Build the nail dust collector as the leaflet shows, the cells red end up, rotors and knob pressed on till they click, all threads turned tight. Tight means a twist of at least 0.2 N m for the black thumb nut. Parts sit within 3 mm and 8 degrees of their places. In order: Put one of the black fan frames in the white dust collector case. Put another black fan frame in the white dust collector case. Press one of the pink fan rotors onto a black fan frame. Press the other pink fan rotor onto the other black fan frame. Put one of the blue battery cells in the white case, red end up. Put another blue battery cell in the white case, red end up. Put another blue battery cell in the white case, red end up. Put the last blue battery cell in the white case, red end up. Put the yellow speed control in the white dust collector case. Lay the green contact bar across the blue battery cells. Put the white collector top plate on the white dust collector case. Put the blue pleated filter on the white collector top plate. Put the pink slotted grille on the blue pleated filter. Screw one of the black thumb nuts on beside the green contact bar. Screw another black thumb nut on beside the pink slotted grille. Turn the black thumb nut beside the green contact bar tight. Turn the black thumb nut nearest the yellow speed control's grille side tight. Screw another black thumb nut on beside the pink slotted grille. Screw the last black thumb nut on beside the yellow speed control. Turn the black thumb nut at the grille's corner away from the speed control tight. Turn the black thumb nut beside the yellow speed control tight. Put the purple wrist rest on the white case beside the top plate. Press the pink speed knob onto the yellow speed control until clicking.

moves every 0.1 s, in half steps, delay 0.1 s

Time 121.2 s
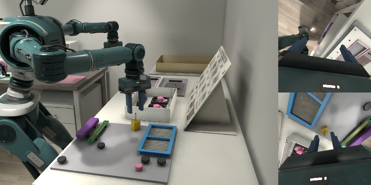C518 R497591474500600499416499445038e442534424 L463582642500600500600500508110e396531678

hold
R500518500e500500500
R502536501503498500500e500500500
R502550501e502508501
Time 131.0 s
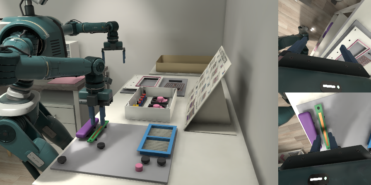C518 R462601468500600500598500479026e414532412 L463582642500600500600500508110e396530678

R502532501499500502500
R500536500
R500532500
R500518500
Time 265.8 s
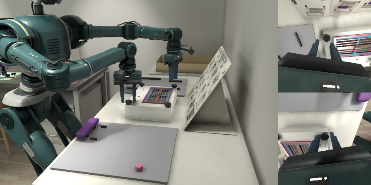C518 R489594505500600500402500480036e434549456 L541582563501600501447501415036e490529623

R500498500501386498500 L457470599500488503524
R500502500500384500500 L457474602502486501500
R500500500500384500500 L458476600502486501500
R502500501500384500500 L458478600500486503500
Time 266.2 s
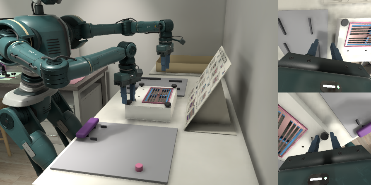C518 R489594505500600500450500414036e435546455 L533576584501600501455501411050e483527645

R500500500500386500500 L463482589500488503500
R500500500500384500500 L471486567502492501500
R500488500500408500500 L481492542502496501500
R500470500500454500500 L493496518
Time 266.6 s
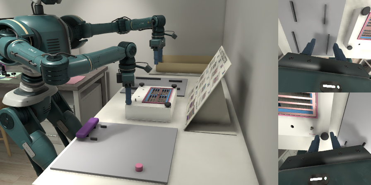C518 R489594505500600500529500404036e435544454 L526572600500600501461501408060e476527657

R489460491500480500500
R474462475500480500500
R460478464500472500500
R454498459500468500500
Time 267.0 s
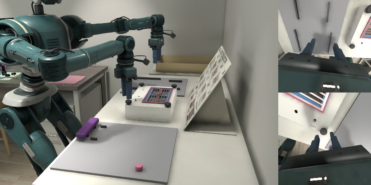C518 R486586502500600500548500412036e431540449 L526572602500600501462501408060e476527657

R451512456500464500511
R452520455500464500500
R452522455502464501500
R451522456502464501500
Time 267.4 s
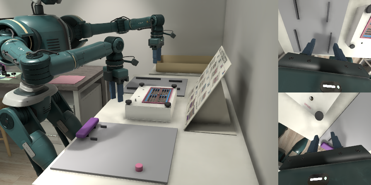C518 R476589493501600500568500427047e420542440 L526572601500600501462501408060e476527657

R451522456500464500500
R451522456499464502500
R452520455499466502500
R451522456500466500500
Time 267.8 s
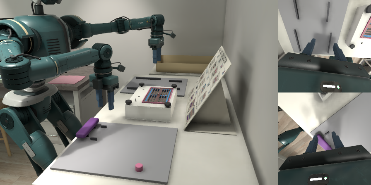C518 R465593484500600500585500447047e407542433 L526572601500600501462501408060e476527657

R452522458500464500500
R452520458500464500500
R460518464500470500500
R469514472500478500500
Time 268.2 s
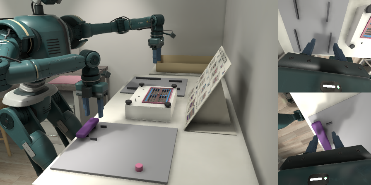C518 R455598475500600500596500471047e394542429 L526572601500600501462501408060e476527657

R483508483499486502500
R492502494
hold
R500500500
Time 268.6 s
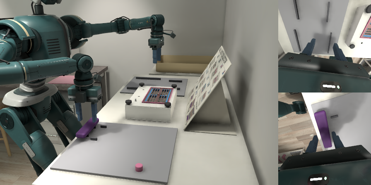C518 R452599472500600500598500479047e391541428 L526572602500600502462501408060e476527657

hold
R500510500
R500524500
R500534500
R500534500
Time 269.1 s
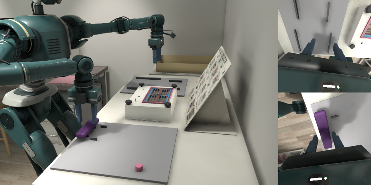C518 R452602472500600500598500479047e391543428 L526572601500600502462501408060e476527657

R500524500
R500510500501502498500
hold
hold
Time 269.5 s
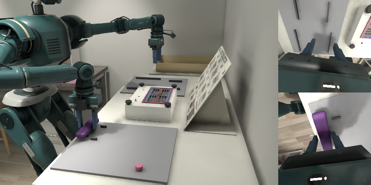C518 R452606472500600500598500478047e391544429 L526572601500600502462501408060e476527657

R500500500500500500460
R500502500500500500460
R500502500500500500460
R500500500500500500464
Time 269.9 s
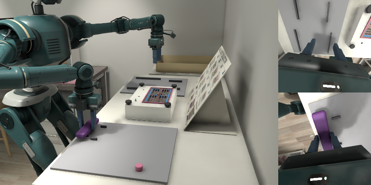C518 R452606472500600501598500478035e391544429 L526572601500600502462501408060e476527657

hold
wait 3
R500480500
R503456503
R517432517500502500500
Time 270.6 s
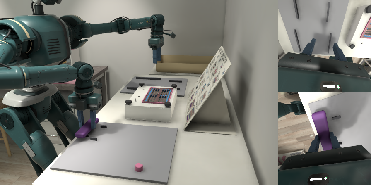C518 R452604472500600500597500478035e391543428 L526572601500600502462501408060e476527657

R534422534502506501500
R554430550500510503500e580484520
R567448563499514502500e598486532
R575464573498516499500 Le500496500
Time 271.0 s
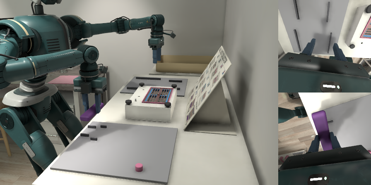C518 R460589480499600501596501473035e406539432 L526572601500600502462501408060e476527657

R578474575501516498500
R581476575501516498500
R578478575500516500500
R578476575498516499500
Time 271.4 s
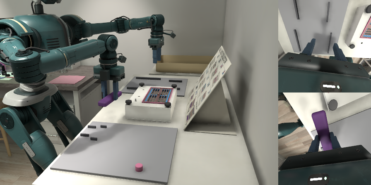C518 R477584495500600501592501461035e426538445 L526572601500600502462501408060e476526657

R575478570500514497500
R560482556501512498500
R540488539501508498500
R520494519
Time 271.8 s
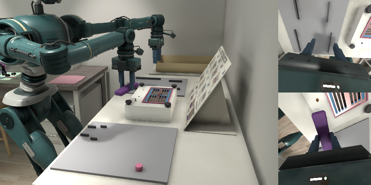C518 R491580508499600500588501453035e438535457 L526572602500600502462501408060e476526657

hold
hold
hold
R500500500 B500500505
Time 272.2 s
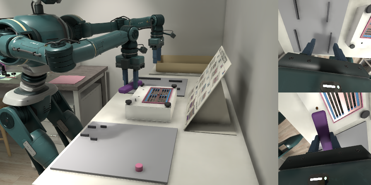C518 R492579510501600500588500452035e439535458 L526572601500600502462501408060e476526657

B500500518
B500500536
B500500552
B501500562
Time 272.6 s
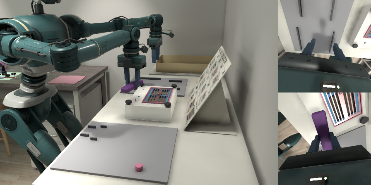C518 R496579518500600501591500458035e448535463 L522572611500600502468501405060e467526666

B501501564
B501501558
B500500546
B500500528
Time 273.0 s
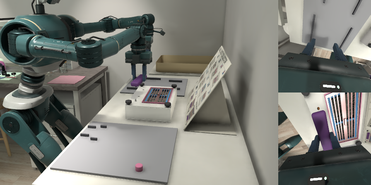C518 R502579538500600500597500475035e464535476 L512572635499600501485501401060e449526678

hold
hold
hold
hold
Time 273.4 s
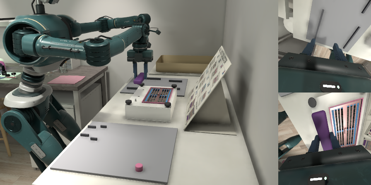C518 R503579542500600500598500478035e466535477 L510572639499600501488501401060e447526679

hold
R500512500
R501524498
R501538496
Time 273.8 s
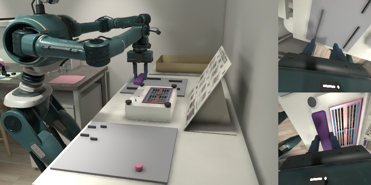C518 R503582542500600501598500478035e465536477 L510572639499600501488501401060e447526679

R503542497500498500500
R501540498
R501528498
R500516497
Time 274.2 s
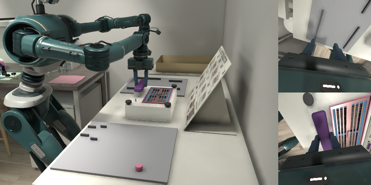C518 R503589541500600500598500479035e465540477 L510572639499600501488501401060e447526679

hold
R500500500
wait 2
R500506500
R500512500
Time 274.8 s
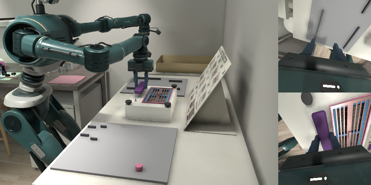C518 R503590541500600501598500479035e465541477 L510572639499600501488501401060e447526679

R500514500
R500510500
R500508500
R500508500
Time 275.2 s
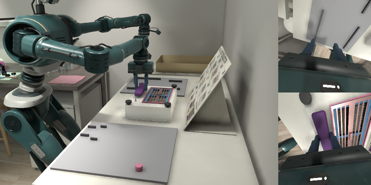C518 R503593541500600501598500479035e464542477 L510572639499600501488501401060e447526679

hold
hold
hold
R500502500
R500506500500500500510
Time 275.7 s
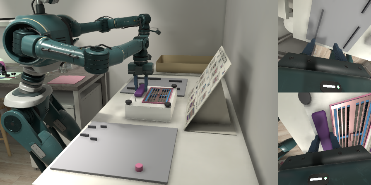C518 R503594541500600501598500479035e464542477 L510572639499600501488501401060e447526679

hold
hold
hold
R500496500
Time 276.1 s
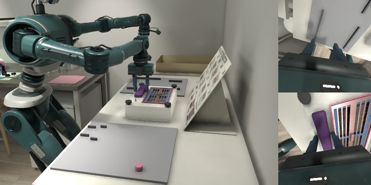C518 R503594541500600501598500479045e464542477 L510572639499600501488501401060e447526679

R500478500
R499458494
R500450466500504500500
R499456429500510500500
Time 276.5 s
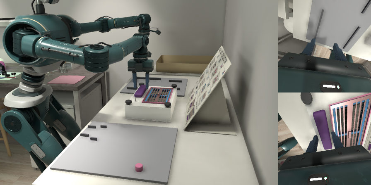C518 R503587539500600500598500478045e464539474 L510572639499600501488501401060e447526679

R498478402500514500500
R499500392499514502488
R498514389499514502500
R498518389500516500500
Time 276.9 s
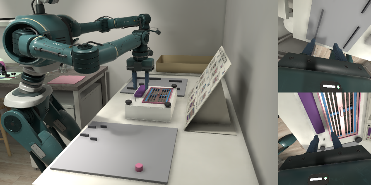C518 R503586517500600500595500468033e456538459 L510572639499600501488501401060e447526679

R497518388500516500500
R498518389500514500500
R498518389500514500500
R500520388499516502500
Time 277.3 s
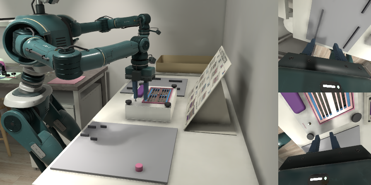C518 R502590494500600500591500458033e444539446 L510572639499600501488501401060e447526679

R498518389500516500500
R498518389500516500500
R498518389500516500500
R498518389498514499500
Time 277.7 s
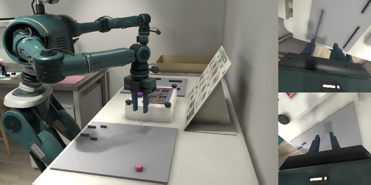C518 R502593471500600501585500448033e434539439 L510572639499600501488501401060e447526679

R498518389498514499500
R498518389500516500500
R498518389500516500500
R498518389499516502500
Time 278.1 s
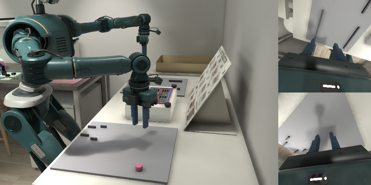C518 R501597447500600500579500439033e427539435 L510572639499600501488501401060e447526679

R498518389498514499500
R498518389498514499500
R498518389500516500500
R499518398500514500500
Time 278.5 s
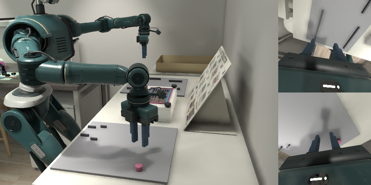C518 R501601424500600500572500430033e427540435 L510572639499600501488501401060e447526679

R498514418498512499500
R499510442498508499500
R502504470
R502502491
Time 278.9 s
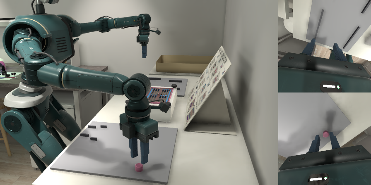C518 R500603411500600500567500426033e430540437 L510572639499600501488501401060e447526679

hold
hold
R498514499499502502500
R497526500
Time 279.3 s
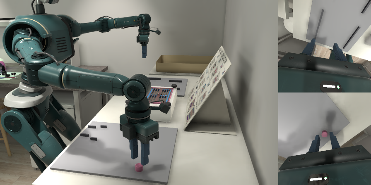C518 R500604410500600500567500426033e430541437 L510572639499600501488501401060e447526679

R497532500499500502500
R499526502
R500516500
hold
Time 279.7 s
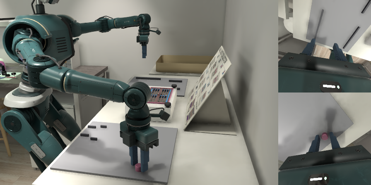C518 R500609411499600499567500426033e431543438 L510572639499600501488501401060e447526679

hold
R500500500500500500467
hold
hold
hold
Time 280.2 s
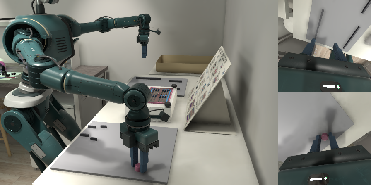C518 R500609411499600499567500426021e431543438 L510572639499600501488501401060e447526679

hold
hold
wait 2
R500478500
R501454506
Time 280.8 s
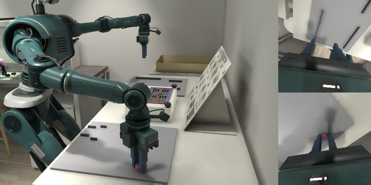C518 R500608411499600499567500426021e431542438 L510572639499600501488501401060e447526679

R499438533500502500500
R496438564500506500500e470472480
R495452590500506500500
R495470603502508501500
